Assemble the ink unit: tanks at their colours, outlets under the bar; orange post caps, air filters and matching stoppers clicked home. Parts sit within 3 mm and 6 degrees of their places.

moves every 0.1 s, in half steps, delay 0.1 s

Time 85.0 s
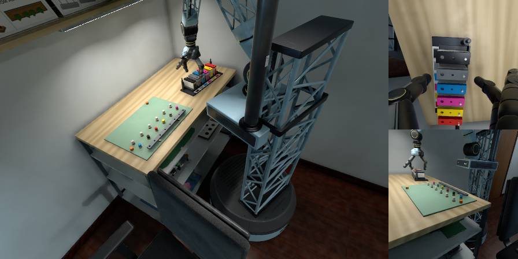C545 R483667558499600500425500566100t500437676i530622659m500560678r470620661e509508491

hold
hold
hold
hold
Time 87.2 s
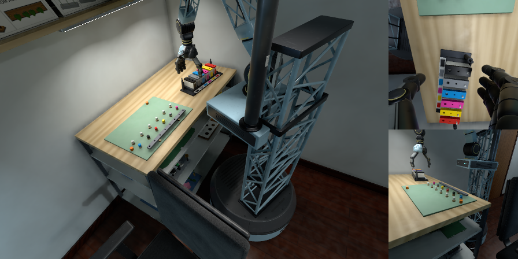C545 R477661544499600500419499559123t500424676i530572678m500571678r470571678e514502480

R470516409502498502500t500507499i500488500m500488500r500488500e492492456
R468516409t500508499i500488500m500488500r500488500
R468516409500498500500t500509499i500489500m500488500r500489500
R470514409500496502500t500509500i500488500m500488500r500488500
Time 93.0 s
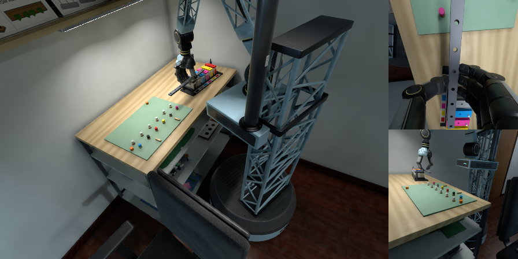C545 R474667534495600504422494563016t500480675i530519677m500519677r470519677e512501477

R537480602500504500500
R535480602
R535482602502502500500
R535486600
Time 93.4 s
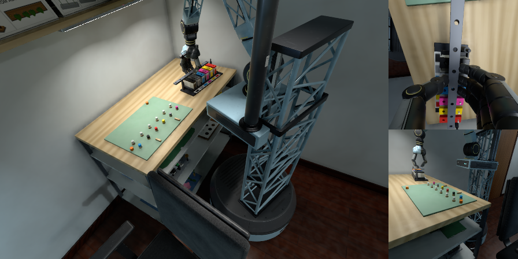C545 R481663556495600504423494564016t500480675i530519677m500519677r470519677e515503486

R531494589502502500500
R526504572
R516516548
R509518528500502498500
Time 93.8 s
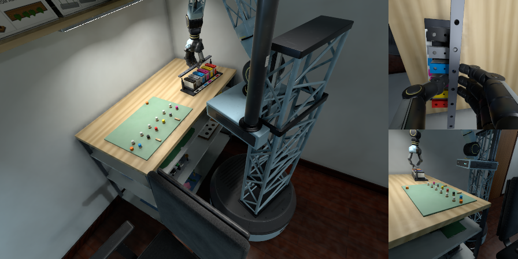C545 R488663573495600504424494565016t500480675i530519677m500519677r470519677e517507496

R506516513
R503510505
R502504500502500500500
hold
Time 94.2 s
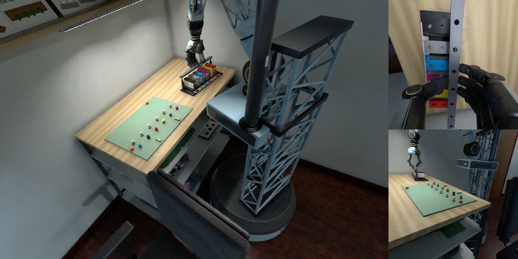C545 R489666576496600504425494565016t500480675i530519677m500519677r470519677e515509500

hold
hold
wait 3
R500502498502500502500
R502504498503500505500
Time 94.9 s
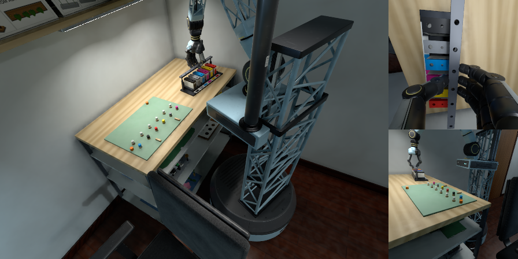C545 R489666576496600505425494565016t500480675i530519677m500519677r470519677e515509500

R502504498
R500502500
R498506500
R500508500
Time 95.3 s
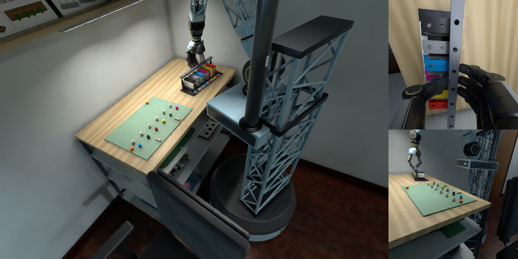C545 R489667575494600506425492565016t500480675i530519677m500519677r470519677e516509501

R500510500
R500510500t500522491i500487496m500486495r500487495
R500510500
R500508500
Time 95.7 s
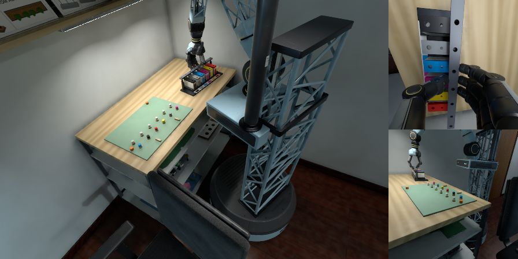C545 R489669575494600506425492565016t500480675i530519677m500519677r470519677e515510502

hold
hold
hold
R500502500t500511496i500494498m500493498r500494498
Rt500500499i500499500m500499500r500499500
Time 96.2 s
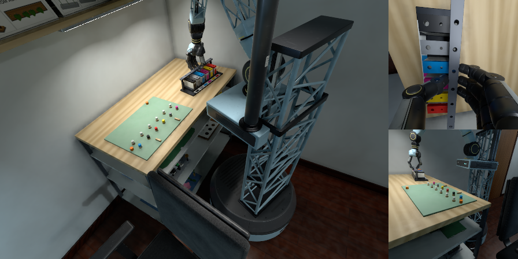C545 R489670575494600506425492565016t500479675i530519677m500519677r470519677e515510503

Rt500499500i500501500m500501500r500501500
hold
Rt500500499i500501500m500501500r500501500
Ri500501500m500501500r500501500
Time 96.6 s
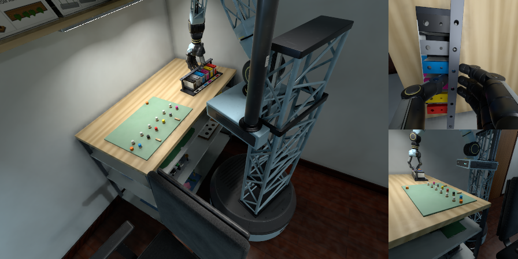C545 R489670575494600506425492565020t500477675i530520678m500520678r470520678e515511503

Rt500496500i500506500m500506500r500505500
Rt500493500i500507500m500507500r500506500
Rt500493501
Rt500496501r500503500
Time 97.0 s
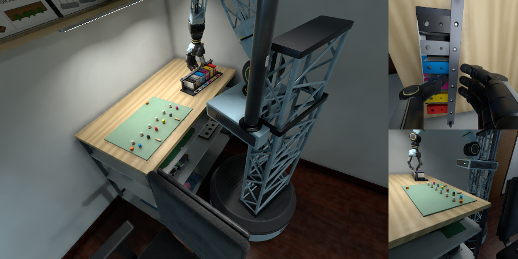C545 R489670575494600506425491565029t500473675i530526678m500526678r470525678e515511503

R502498500r500502500
R502490500
R500484500
R500482500
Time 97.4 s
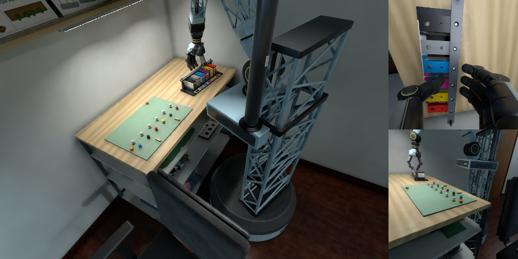C545 R489669576494600506425491565034t500470676i530527678m500527678r470527678e515510502

R500486500
R500492500
hold
hold
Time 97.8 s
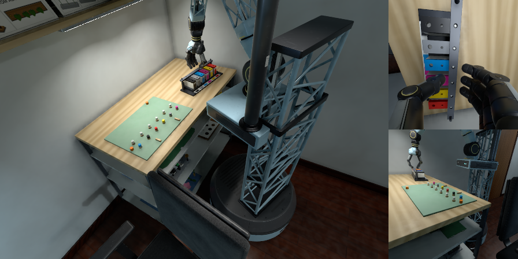C545 R489666576494600506425491565034t500470676i530527678m500527678r470527678e516509501

hold
Rt500494502i500510503m500506502r500510503
Rt500475506i500532506m500525505r500529505
Rt500456505i500565498m500544504r500565498
Rt500445499i500584478m500548500r500577484
Rm500541495r500561480
